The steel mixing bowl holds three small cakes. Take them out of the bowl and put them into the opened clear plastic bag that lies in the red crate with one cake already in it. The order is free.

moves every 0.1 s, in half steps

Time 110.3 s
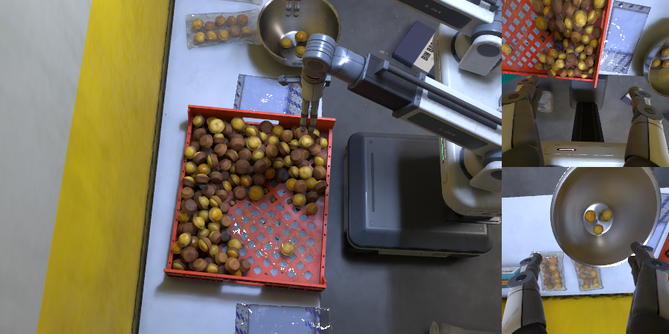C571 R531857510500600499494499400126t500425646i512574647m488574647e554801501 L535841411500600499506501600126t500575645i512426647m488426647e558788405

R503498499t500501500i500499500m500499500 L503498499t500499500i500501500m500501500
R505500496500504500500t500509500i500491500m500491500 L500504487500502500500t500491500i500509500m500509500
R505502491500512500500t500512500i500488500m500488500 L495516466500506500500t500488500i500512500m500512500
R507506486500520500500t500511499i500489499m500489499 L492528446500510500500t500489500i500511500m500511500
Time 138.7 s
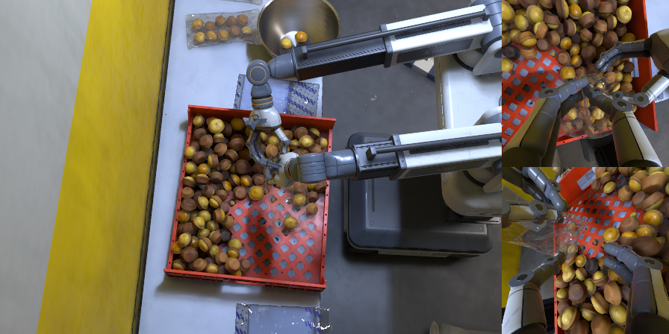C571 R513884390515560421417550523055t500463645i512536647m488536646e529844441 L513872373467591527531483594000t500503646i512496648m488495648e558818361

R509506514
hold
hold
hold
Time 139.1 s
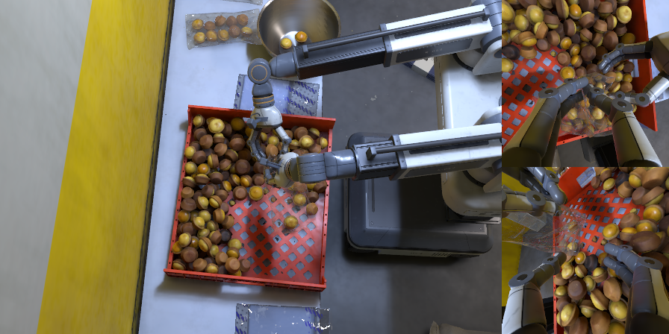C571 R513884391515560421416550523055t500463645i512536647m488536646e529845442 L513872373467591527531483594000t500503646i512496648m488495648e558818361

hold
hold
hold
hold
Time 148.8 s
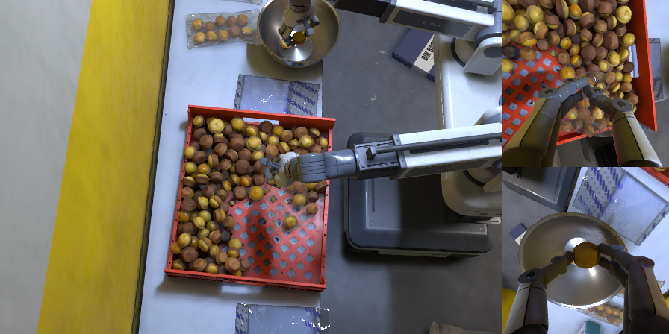C571 R534868476509599494408506462033t500475646i512526646m488526646e555812478 L513872373467591527531483594000t500503646i512496648m488495648e558818361

R465476398485528481500
R467486395485528481500
R467490395483530480500
R467492395484530478500
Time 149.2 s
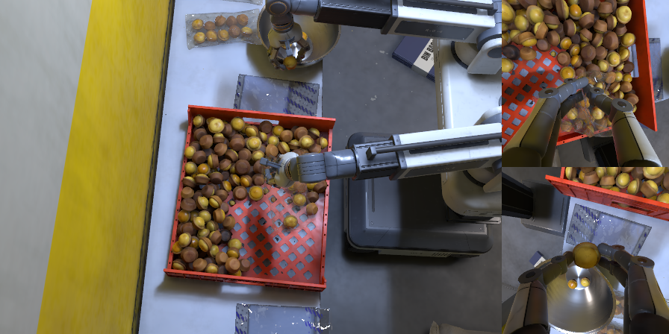C571 R527866454521596481403517482033t500475646i512526646m488526646e541811466 L513872373467591527531483594000t500503646i512496648m488495648e558818361

R465492394484528478500
R468490393485528481500
R470490394485530481500
R472492393485530481500
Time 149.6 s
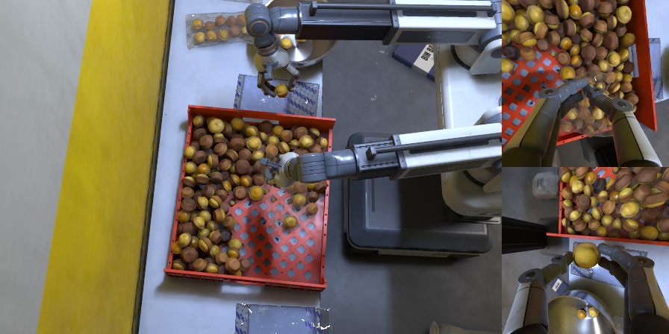C571 R520864431530589466405531499033t500475646i512526646m488526646e528812454 L513872373467591527531483594000t500503646i512496648m488495648e558818361

R476494390484528483500
R483498390484526483500
R487500392486526484500
R490500393486526484500
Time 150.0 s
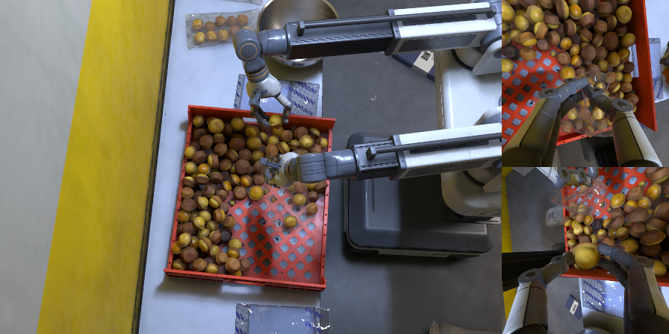C571 R516863407533581452411544513033t500475646i512526646m488526646e521816442 L513872373467591527531483594000t500503646i512496648m488495648e558818361

R496500399488524485500
R501502420489518490500
R502502445494512495500
R502500470495506497500
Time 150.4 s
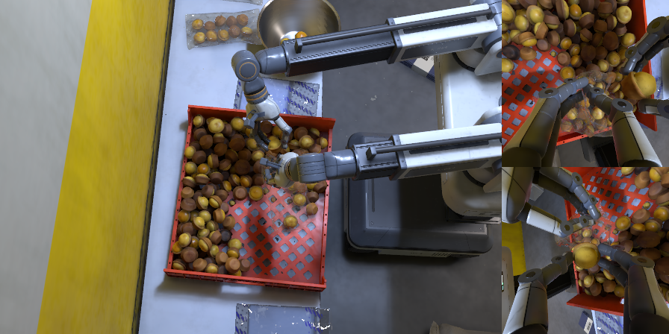C571 R516864391533576444417552520033t500475646i512526646m488526646e520820431 L513872373467591527531483594000t500503646i512496648m488495648e558818361

R503498486496504498500
R503498495
hold
hold
hold
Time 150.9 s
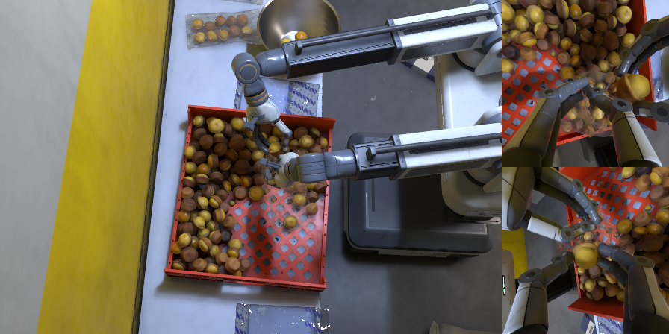C571 R516864390533575442417553521033t500475646i512526646m488526646e520820430 L513872373467591527531483594000t500503646i512496648m488495648e558818361

R506504497502498505500
R511510492503496511500
R514514487502496513500
R512514486503496511500
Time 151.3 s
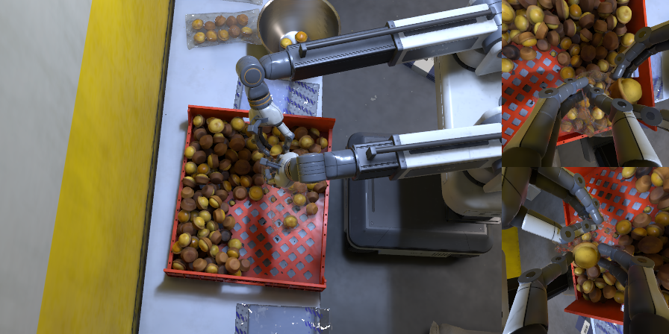C571 R517867388530577444414547520033t500475646i512526646m488526646e523821428 L513872373467591527531483594000t500503646i512496648m488495648e558818361

R510514485
R511514483
R509514482
R509514482
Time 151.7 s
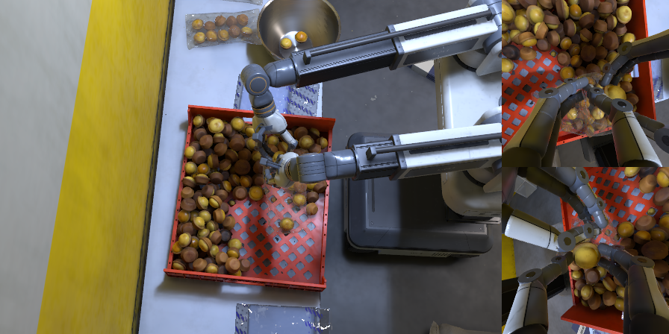C571 R519870384528579445413545519033t500475646i512526646m488526646e526823424 L513872373467591527531483594000t500503646i512496648m488495648e558818361

R509512482
R509512482
R508514484
R508512484
